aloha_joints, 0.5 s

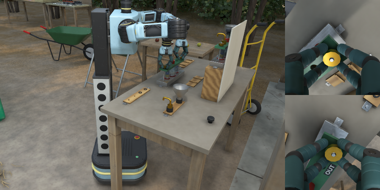R joints 103 33 -106 131 92 -76 -79, 309 -64 977, 0 0 -100, -100 8 0, 14, tips 18 -15 131, 19 15 131, -19 15 131, -19 -15 131. L joints 93 43 -97 109 -90 84 79, 443 136 977, 0 0 -100, 98 22 0, 14, tips 18 15 131, 19 -15 131, -19 -15 131, -19 15 131. Torso joints 732. Base. Camera 117 -1476 1481, 3 89 -46, 100 -2 3
[1.620, 0.745, -1.695, 1.903, -1.571, 1.468, 1.379, 0.13, 0.018, 0.015, 0.131, 0.019, -0.015, 0.131, -0.019, -0.015, 0.131, -0.019, 0.015, 0.131, 1.798, 0.572, -1.845, 2.290, 1.613, -1.332, -1.374, 0.12, 0.018, -0.015, 0.131, 0.019, 0.015, 0.131, -0.019, 0.015, 0.131, -0.019, -0.015, 0.131, 0.732, 0.000, 0.000, 0.000]

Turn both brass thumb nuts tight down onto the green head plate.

[1.604, 0.741, -1.684, 1.899, -1.584, 1.478, 2.601, 0.05, 0.018, 0.010, 0.131, 0.019, -0.010, 0.131, -0.019, -0.010, 0.131, -0.019, 0.010, 0.131, 1.784, 0.574, -1.841, 2.288, 1.602, -1.336, -2.601, 0.04, 0.018, -0.010, 0.131, 0.019, 0.010, 0.131, -0.019, 0.010, 0.131, -0.019, -0.010, 0.131, 0.734, 0.000, 0.000, 0.000]
